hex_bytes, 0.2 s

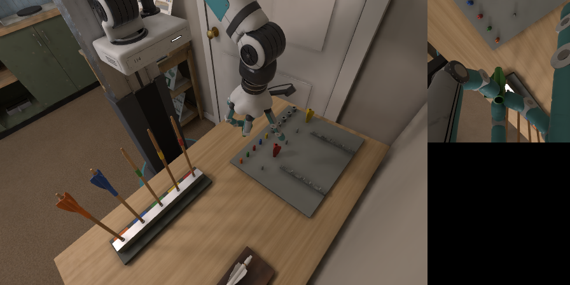R 43 458 446, -10 98 14, -71 3 -70, 9, tips 0 -12 132, 100 -32 140, 8 10 132, -8 10 133, -93 -30 143. Base. Camera 718, -9 76 64, 99 11 0

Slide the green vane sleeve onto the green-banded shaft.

722A4E69B8417EF7F1FFF80080080080D7FF7F3800800800800800800800800800800800800
